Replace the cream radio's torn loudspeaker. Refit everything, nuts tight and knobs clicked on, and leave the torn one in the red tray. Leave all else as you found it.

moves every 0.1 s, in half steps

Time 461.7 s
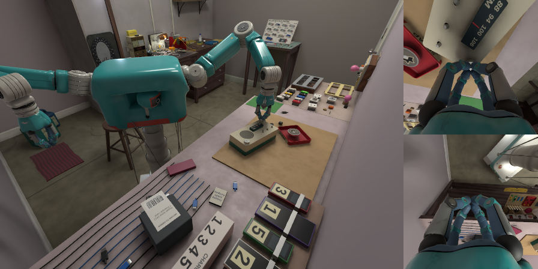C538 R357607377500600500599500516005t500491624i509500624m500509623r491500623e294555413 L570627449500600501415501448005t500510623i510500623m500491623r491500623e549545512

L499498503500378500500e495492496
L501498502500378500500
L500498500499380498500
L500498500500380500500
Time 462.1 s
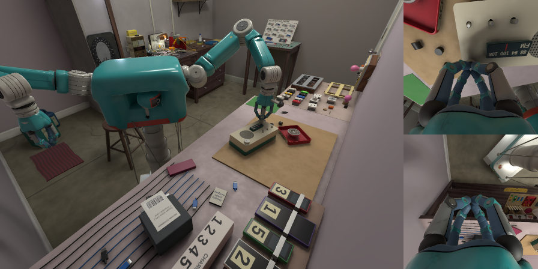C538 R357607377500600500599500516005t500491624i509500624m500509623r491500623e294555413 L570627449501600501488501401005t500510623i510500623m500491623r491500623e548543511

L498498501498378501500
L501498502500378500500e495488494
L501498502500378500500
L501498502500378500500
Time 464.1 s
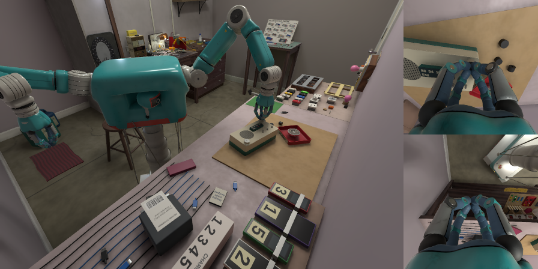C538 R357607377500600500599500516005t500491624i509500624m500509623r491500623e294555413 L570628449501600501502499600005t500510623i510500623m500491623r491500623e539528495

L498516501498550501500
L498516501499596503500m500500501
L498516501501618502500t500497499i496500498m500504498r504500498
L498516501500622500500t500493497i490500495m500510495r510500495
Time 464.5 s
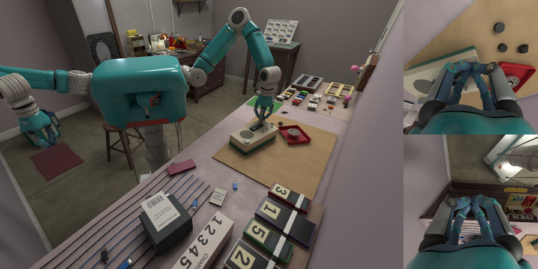C538 R356607378500600500599500516005t500491624i509500624m500509623r491500623e294555413 L570628449501600500556499583005t500510623i509500622m500491623r491500623e542532500

L498516501501622502500t500489494i485500491m500516491r516500491
L497516499501624502500i486500491m500515491r515500491
L496514497501624502500i487500492m500514492r513500492e523532522
L497514499501624502500i488500493m500513492
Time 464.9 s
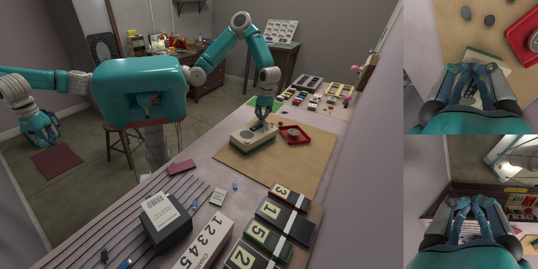C538 R356607378500600500599500516005t500491624i509500624m500509623r491500623e294555413 L571628450502600500600498508000t500507621i506500621m500494621r494500621e545536505

L497514499501624502500
L497514499501624502500t500503502i504500502m500497502r497500502
L497514499501624502500t500499500i498500499m500503499r503500499
L498514501501624502500t500495497i491500495m500509495r509500495
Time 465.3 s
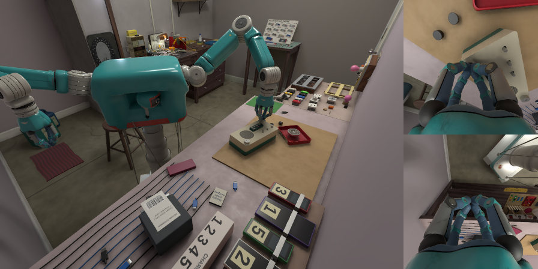C538 R357607378500600500599500516005t500491624i509500624m500509623r491500623e294555413 L571628449501600500568499427001t500507621i507500621m500493621r494500621e547540508

L498514501501624502500t500492495i487500492m500513492r513500492
L498514501503624501500t500493496m500513493
L498514501503622501500t500492496i487500492m500514492r514500492
L498512501500622500500t500491495i486500491m500515491r515500491
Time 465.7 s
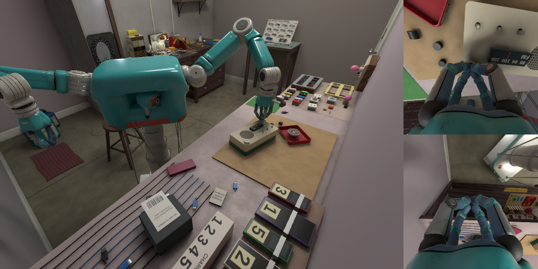C538 R356607378500600500599500516005t500491624i509500624m500509623r491500623e294555413 L570629449501600500485500401000t500507621i506500621m500493621r494500621e548543510

L499512503501624502500i485500490m500516490r516500490e511520508
L501512502503624501500i485500491e513520507
L501512502502624499500i486500491m500515491r515500491e511516503
L501512502500624500500e508514503
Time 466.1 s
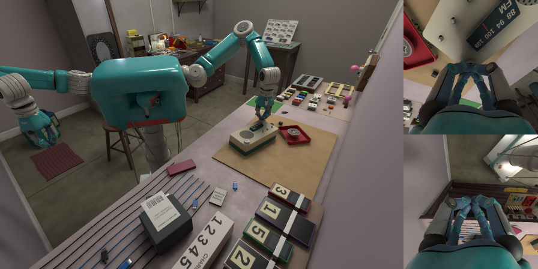C538 R356607378500600500599500516005t500491624i509500624m500509623r491500623e294555413 L570629449501600500413501450000t500507621i506500621m500494621r494500621e550545512

L503512501501624502500
L502512499503622501500
L502512499502622499500
L502512499500624500500
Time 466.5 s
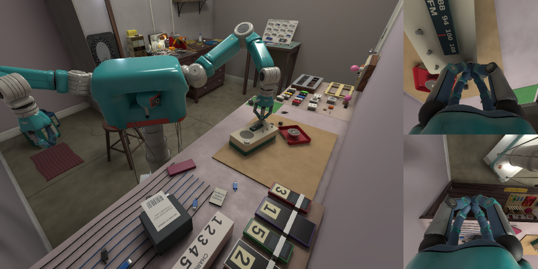C538 R356607378500600500599500516005t500491624i509500624m500509623r491500623e294555413 L570629450501600501407501537000t500507621i506500621m500494621r494500621e550547513

L502512499500624500500r514500491
L501510497500616500500
L501500497500574500500
L501492497500520500500
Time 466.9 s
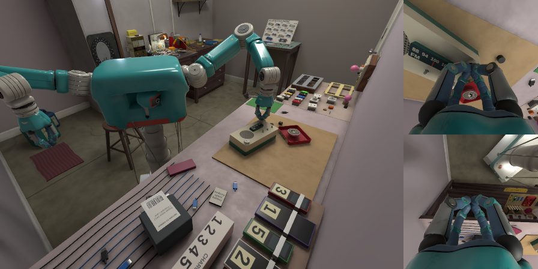C538 R357607378500600500599500516005t500491624i509500624m500509623r491500623e294555413 L570629450501600500457500590000t500507621i506500621m500494621r494500621e551548514

L502490499500456500500e501502502
L500492500500406500500t500492495i487500492m500514491
L500496500500384500500t500502502i503500502m500497502r497500502
L500498500500380500500
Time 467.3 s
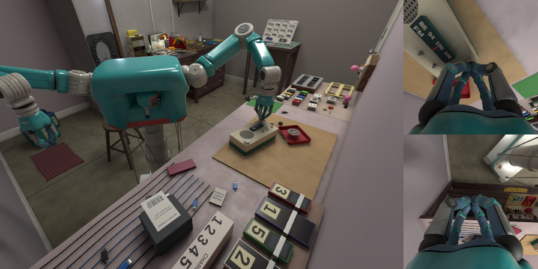C538 R357607377500600500599500516005t500491624i509500624m500509623r491500623e294555413 L570628449501600501416500554001t500508622i507500621m500493622r494500622e550548513

L501498502498378501500
L499498503498378501500
L499498503500380500500e496494497
L500498500500380500500
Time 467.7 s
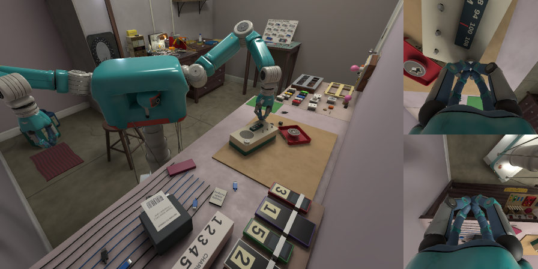C538 R357607377500600500599500516005t500491624i509500624m500509623r491500623e294555413 L570628449500600500405500468005t500509623i509500623m500491623r491500623e549545512

L500498500500378500500
L499498503500378500500
L499498503500378500500
L500498500500378500500
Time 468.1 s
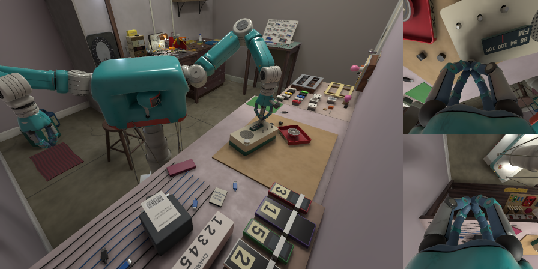C538 R357607377500600500599500516005t500491624i509500624m500509623r491500623e294555413 L570628450500600500466500406005t500509623i509500623m500491623r491500623e548543510

L500498500500380500500e496490493
L500498500500380500500
L498498501500378500500
L499498503500378500500
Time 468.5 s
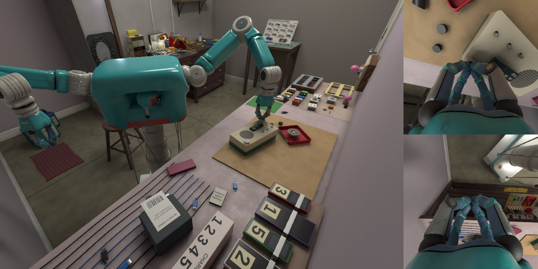C538 R357607377500600500599500516005t500491624i509500624m500509623r491500623e294555413 L570628449500600501553500415005t500509623i509500623m500491623r491500623e547540508

L501498502500380500500
L501498502500378500500
L500498500500378500500e490484485
L498498501500378500500
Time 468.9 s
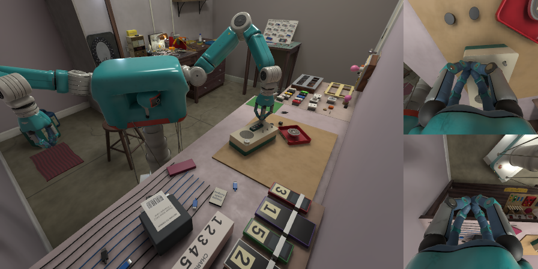C538 R357607377500600500599500516005t500491624i509500624m500509623r491500623e294555413 L570628449500600500599500489005t500509623i509500623m500491623r491500623e544536505

L501498502500380500500
L501498502500380500500
L501498502500378500500e485480476
L501498502500378500500e491488487
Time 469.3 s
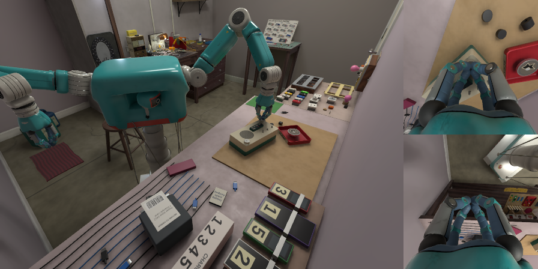C538 R357607377500600500599500516005t500491624i509500624m500509623r491500623e294555413 L570628449500600500571499571005t500509623i509500623m500491623r491500623e541531500

L500498500500378500500
L498496501500388500500
L499498503500430500500e489488483
L501498502500474500500
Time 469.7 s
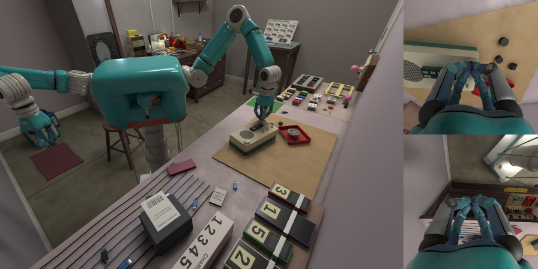C538 R357607377500600500599500516005t500491624i509500624m500509623r491500623e294555413 L570628449501600501504499600005t500509623i509500623m500491623r491500623e538528495

hold
hold
L498512501
L498524501500508500500
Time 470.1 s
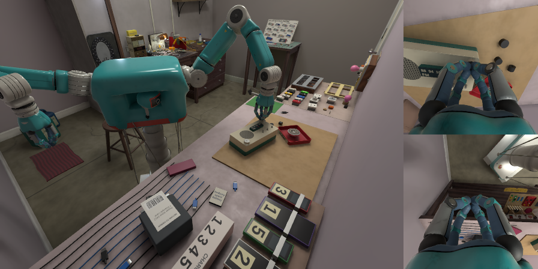C538 R357607377500600500599500516005t500491624i509500624m500509623r491500623e294555413 L570628449501600500502500600005t500509623i509500623m500491623r491500623e539528495

L498524501500550500500
L498524501501596502500r499500500
L498524501502618504500
L498524501501622502500
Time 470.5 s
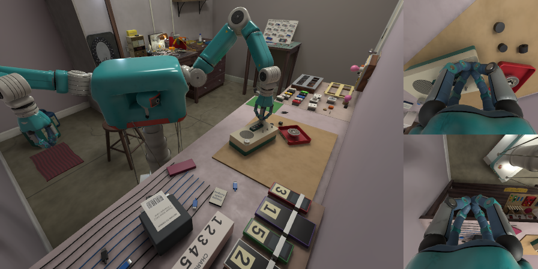C538 R356607378500600500599500516005t500491624i509500624m500509623r491500623e294555413 L570628449502600500556499583005t500509623i509500623m500491623r491500623e542531499

L498524501501624502500
L498524501501624502500i501500501r499500501
L498524501502624504500
L498524501502624504500t500500501
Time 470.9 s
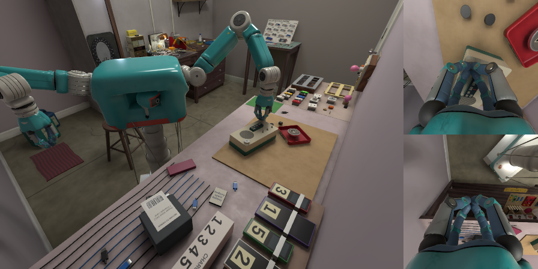C538 R356607378500600500599500516005t500491624i509500624m500509623r491500623e294555413 L570628449502600500600498508005t500509623i509500623m500491623r491500623e545536504

L500524500501622502500m500500501e522530516
L498524501501624502500e521528514
L498524501501624502500e518526509
L500524500503624501500i501500501
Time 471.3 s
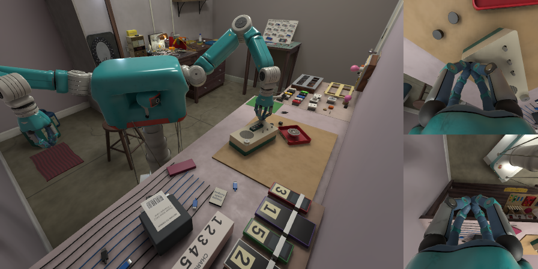C538 R356607378500600500599500516005t500491624i509500624m500509623r491500623e294555413 L570628449502600499576498435004t500508623i509500623m500491623r491500623e547540508

L499522503503624501500t500502501
L499522503504624503500t500503501i502500502
L500522504504624503500m500499502r498500502
L500522504503624501500m500498502
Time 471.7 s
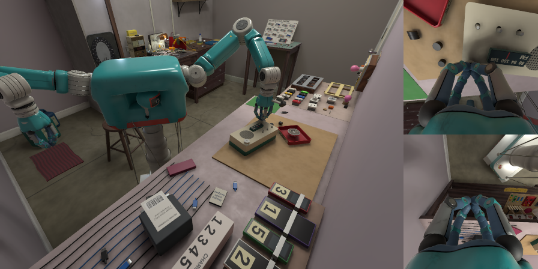C538 R356607378500600500599500516005t500491624i509500624m500509623r491500623e294555413 L570628449501600500486500401002t500508622i508500623m500492622r492500622e548543510

L499522503503624501500t500503502r497500502
L499522503503624501500i502500501m500497502
L500522504503626501500t500501500
L502522504503626501500i503500501m500496502r497500501e513520504
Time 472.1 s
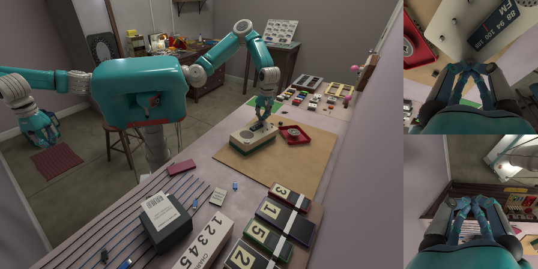C538 R356607378500600500599500516005t500491624i509500624m500509623r491500623e294555413 L570628449502600499420501440003t500510624i508500623m500493622r492500622e549544511

L502522504503624501500e513522502
L501522502503624501500m500495502
L501522502503624501500i503500502m500496502r497500502
L502522504503624501500t500499500i504500502m500496502
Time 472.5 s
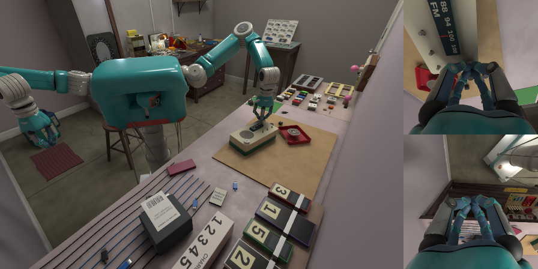C538 R356607378500600500599500516005t500491624i509500624m500509623r491500623e294555413 L570629449501600499407502537004t500511623i508500622m500492622r492500622e550547513

L503522505503624501500m500496503
L505522504504616500500i504500503m500495503r496500503
L505522504503574501500
L506522503503530501500t500498500i504500503
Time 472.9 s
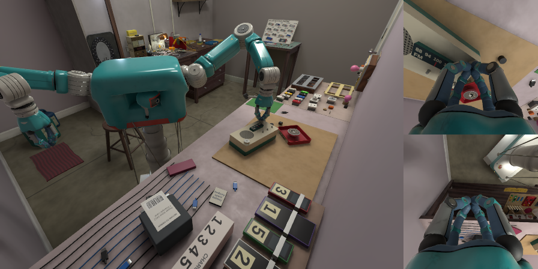C538 R356607378500600500599500516005t500491624i509500624m500509623r491500623e294555413 L569629449501600499456501590006t500511624i508500622m500492622r492500622e551548513

Lt500497500i505500503m500495503r495500503
hold
L506520503t500496499
L506508503m500494503
L506496503500494500500i506500503r494500503
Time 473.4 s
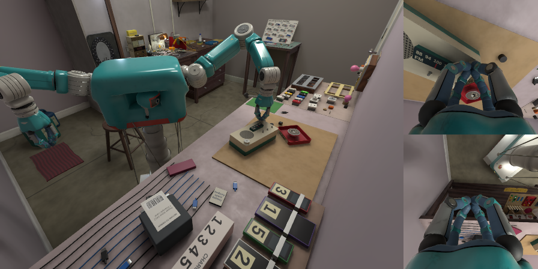C538 R356607377500600500599500516005t500491624i509500624m500509623r491500623e294555413 L569628449500600500459500591006t500511624i508500623m500491623r492500623e551548513

L506492503499454498500t500496498r495500502e498500505
L503494501499410498500r498500501
L500496500500388500500t500500499i498500499m500502499r502500499
L500498500500384500500t500502500i496500498m500504498r503500498
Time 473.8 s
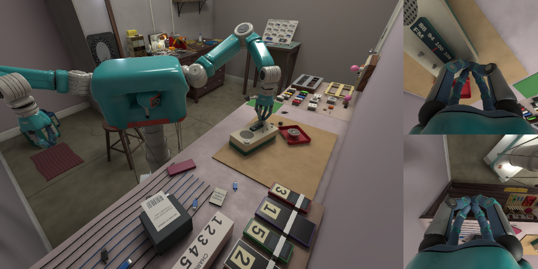C538 R357607377500600500599500516005t500491624i509500624m500509623r491500623e294555413 L570628449501600500417500556007t500507623i513500625m500487625r488500625e550547513

L501498502500384500500
L499498503500392500500
L500498500500432500500i499500499
L500498500500474500500
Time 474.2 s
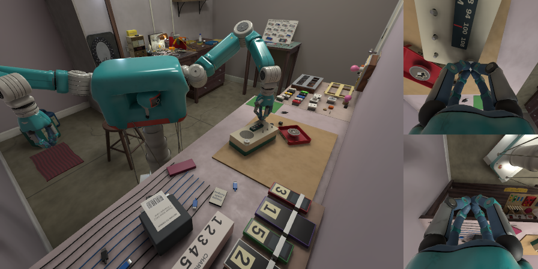C538 R357607377500600500599500516005t500491624i509500624m500509623r491500623e294555413 L570627449501600501401501488005t500509623i510500624m500490624r490500623e549545512

hold
hold
L498498501498484501500t500505500i504500500m500496499r496500500
L498498501498466501500t500513500i513500500m500488499r487500500
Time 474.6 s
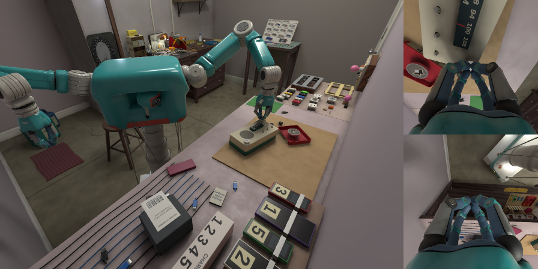C538 R357607377500600500599500516005t500491624i509500624m500509623r491500623e294555413 L570627449500600500402500481006t500510623i510500623m500490623r490500623e549545512

L501500502500458500500t500513500i513500500m500487500r487500500
L501500502500458500500
L500502500500458500500e502502499
L498504501500458500500
